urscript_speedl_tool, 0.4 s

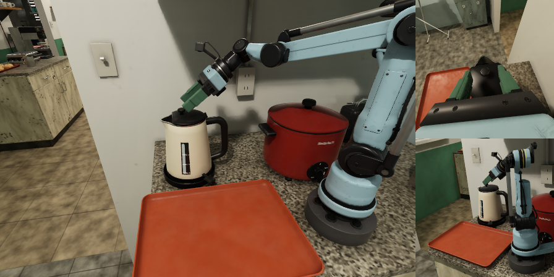R -64 218 603, -75 64 -14, -18 0 98, 58. Camera 478, 0 49 87, 100 1 0

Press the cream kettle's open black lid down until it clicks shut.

speedl(in_tool([-0.027, 0.000, 0.047, 0.00, 0.00, 0.00]), a=5)
rq_move(98)
